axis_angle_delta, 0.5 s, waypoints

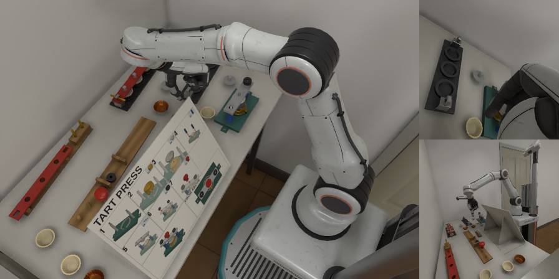R 597 -90 150, -10 2 -99, -24 -97 0, 25, tips 21 34 176, 22 99 178, 9 62 105, -14 57 94, -30 55 85. Base. Camera 152 467 973, 29 -45 -84, -83 -56 2

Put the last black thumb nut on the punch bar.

position: 4.2 12.4 -3.1; rotation: 0.08 0.08 -0.99 34.3; gripper: 2.6; thumb: 0.0 0.0 0.0; index: 0.0 0.0 0.0; middle: 0.0 0.0 0.0; ring: 0.0 0.0 0.0; little: 0.0 0.0 0.0
base: 0.0 0.0 0.0
